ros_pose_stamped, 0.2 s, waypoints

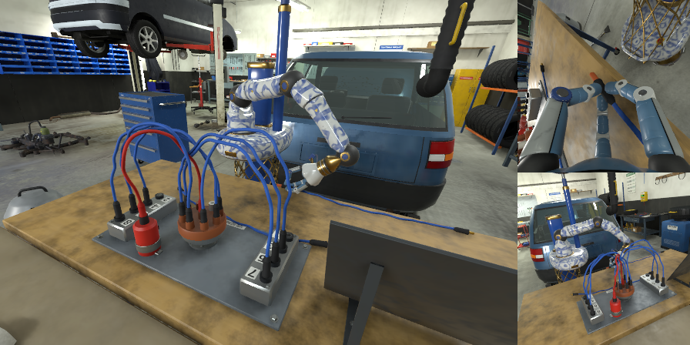R 285 337 24, -1 -77 -64, 2 64 -77, 9, tips 0 -12 144, 12 4 144, -12 4 144. Base. Camera 1090 559 432, -84 -37 -39, -41 91 3
pose: {position: {x: 0.2855, y: 0.3368, z: 0.0241}, orientation: {x: -0.011, y: -0.905, z: 0.425, w: 0.002}}
gripper: {position: 0.0090}
thumb: {thumb_x: 0.0000, thumb_y: -0.0121, thumb_z: 0.1440}
index: {index_x: 0.0118, index_y: 0.0040, index_z: 0.1438}
middle: {middle_x: -0.0122, middle_y: 0.0043, middle_z: 0.1443}
base: {forward: 0.0000, left: 0.0000, turn_left: 0.000}

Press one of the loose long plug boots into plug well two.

pose: {position: {x: 0.2855, y: 0.3370, z: 0.0418}, orientation: {x: -0.012, y: -0.905, z: 0.425, w: 0.002}}
gripper: {position: 0.0000}
thumb: {thumb_x: 0.0000, thumb_y: -0.0050, thumb_z: 0.1405}
index: {index_x: -0.0007, index_y: -0.0008, index_z: 0.1369}
middle: {middle_x: 0.0008, middle_y: -0.0018, middle_z: 0.1363}
base: {forward: -0.0003, left: 0.0002, turn_left: 0.000}
